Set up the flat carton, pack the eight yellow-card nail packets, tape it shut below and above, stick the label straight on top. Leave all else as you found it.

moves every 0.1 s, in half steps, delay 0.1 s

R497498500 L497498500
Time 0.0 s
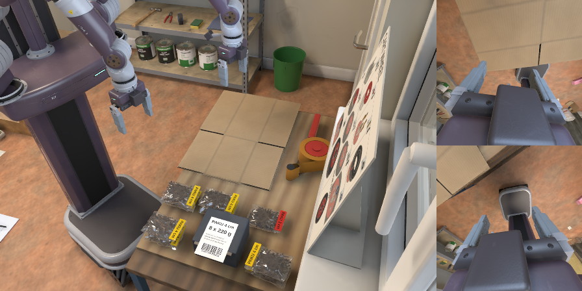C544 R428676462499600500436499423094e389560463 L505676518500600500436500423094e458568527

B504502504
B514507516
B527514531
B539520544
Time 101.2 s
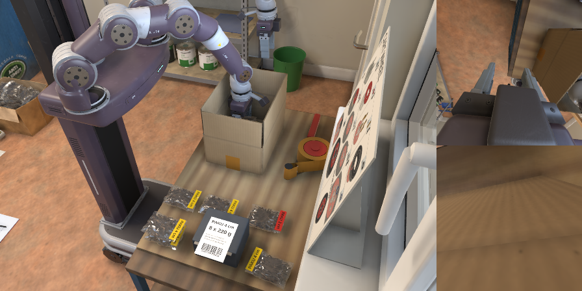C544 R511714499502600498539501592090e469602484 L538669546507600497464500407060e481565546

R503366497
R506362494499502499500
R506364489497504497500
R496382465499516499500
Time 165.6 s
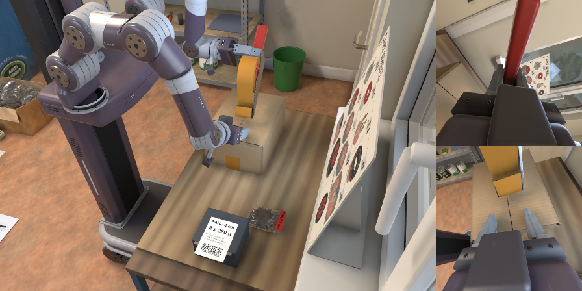C544 R504685461534558574591501458060e459589429 L528648504593500463482412456026e475580525

hold
Re503504500 L499496501e489500508
hold
hold
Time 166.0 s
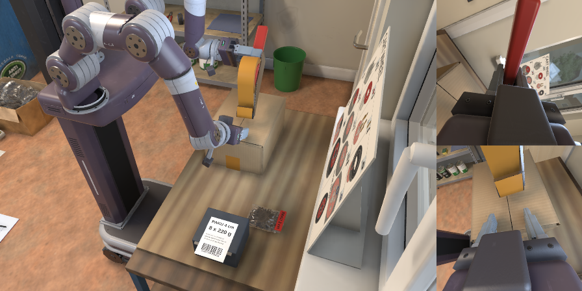C544 R504685461534558574591501458060e459589429 L528648504593500463482412456026e472580526

L499522499494508503500
L499546499493516504500
L500542503501512501500
L500524506511504497500
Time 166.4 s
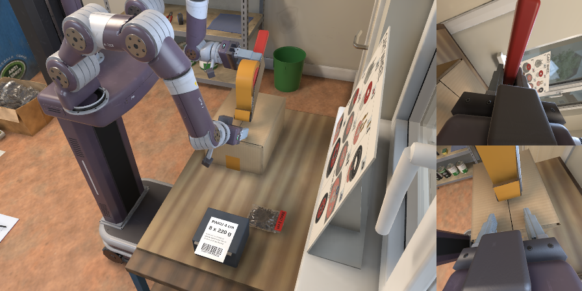C544 R504685460534558574591501458060e459589429 L528653503590500457481411459026e476585528

L500510511
L503506520
L512504533
L518506544506500497500
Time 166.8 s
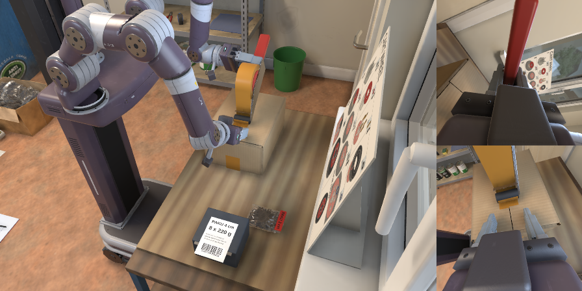C544 R504686461534558574591501458060e459589429 L528656506589501455479412458027e478588531

L519506551504498499500
L519506551504498499500
L519506548504498499500
L519506548504498499500
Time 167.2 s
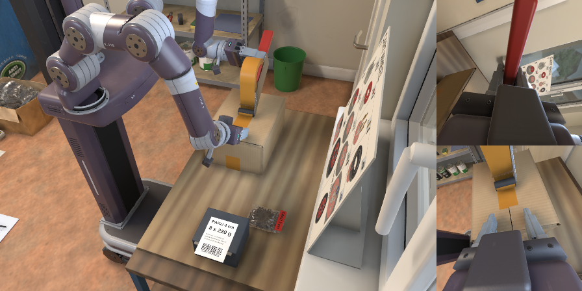C544 R504686461534558574591501458060e459589429 L533657515589500455480411459027e481588542

L518504550504498499500
L518504550504500499500
L519504548504500499500
R496504501 L518504547503498500500
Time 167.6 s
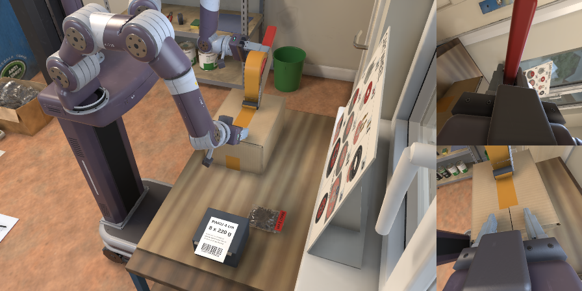C544 R504686461534558574591501458060e459589429 L537657526589500455480410460027e482589552

R494490497 L511492531499498501500
R492476486 L501474507497498500500
R479470450 L485448467504500496500
R462472413499500496500 L468432430513500493500
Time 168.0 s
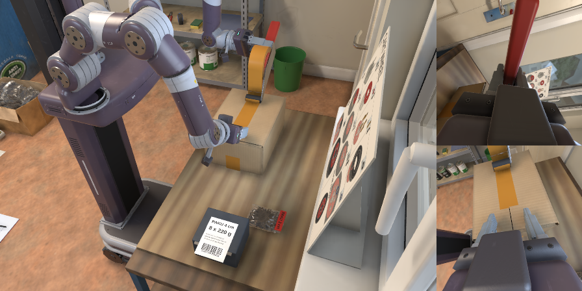C544 R504683459534558574591501458060e458586428 L540656532590501456482410461026e481587557

R460474391493504487500 L457442402517500492500
R464476387489506477500 L453462389518502490500
R470476389483510469500 L451474388518504490500
R474472388479512464500 L451476391518504490500
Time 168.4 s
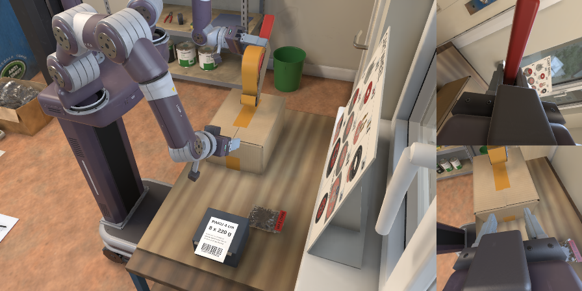C544 R496678438541558570589491456060e448582417 L532645513590502457477417449026e473576540

R474470388476514459500 L450474392518502493500
R478470392475516455492 L451474391518502493500
R495478418474518450500 L450476389520502492500
R512486449473516453500 L451478391523502489500
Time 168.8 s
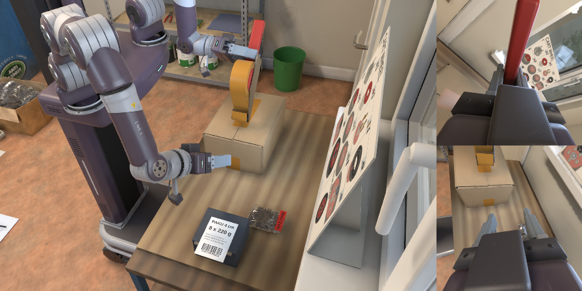C544 R492672414564552556577458451058e435580408 L522640490590503457472428437026e461571522

R511492477482510470492 L453482392527504487500
R504496496 L453486392531504486500
R500498503499502499492 L451498394535502485500
L453514395540502483500
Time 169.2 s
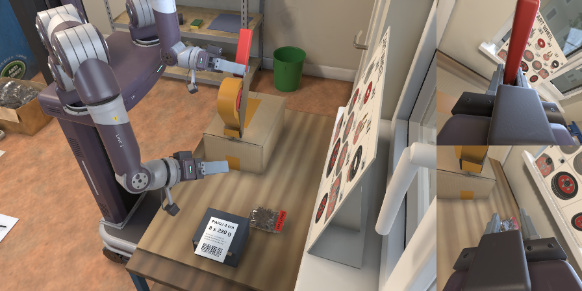C544 R494670407579542545561437453044e432583406 L512637465591504458466447422026e450570509

R499498501500500500492 L457536405543502483500
L462556419544502482500
L471568436538504485500
L478568455530504487500
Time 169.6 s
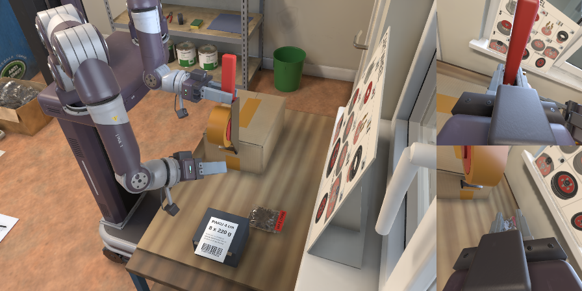C544 R493670407579542544561437452028e432583406 L503645444592506460462480410026e444578493

L489542477517502492500
L496514496
hold
hold
